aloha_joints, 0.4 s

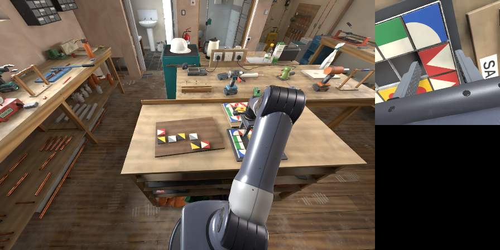R joints 23 52 66 1 60 65, 572 -213 37, 1 0 -100, 100 3 1, 58. Torso joints 508. Base. Camera 22 152 674, 69 -1 -73, -1 -100 0
[0.397, 0.915, 1.157, 0.009, 1.056, 1.138, 0.53, 0.508, 0.000, 0.000, 0.000]

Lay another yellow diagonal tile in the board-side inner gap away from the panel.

[0.326, 0.833, 1.224, 0.008, 1.070, 1.201, 0.53, 0.508, 0.000, 0.000, 0.000]
